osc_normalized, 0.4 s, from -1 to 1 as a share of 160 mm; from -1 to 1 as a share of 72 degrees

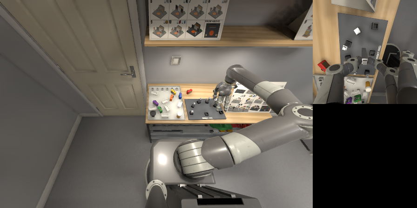R 524 -355 173, -6 0 -100, -99 -8 6, 12, tips 0 -19 175, 30 107 171, 0 16 177, -30 101 174. Base. Camera 10 156 897, 55 -1 -84, -1 -100 0

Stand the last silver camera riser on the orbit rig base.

[-0.211, -0.531, -0.057, 0.004, 0.001, 0.015, 1.00, 0.000, 0.000, 0.000, 0.000, 0.000, 0.000, 0.000, 0.000, 0.000, 0.000, 0.000, 0.000, 0.000, 0.000, 0.000]
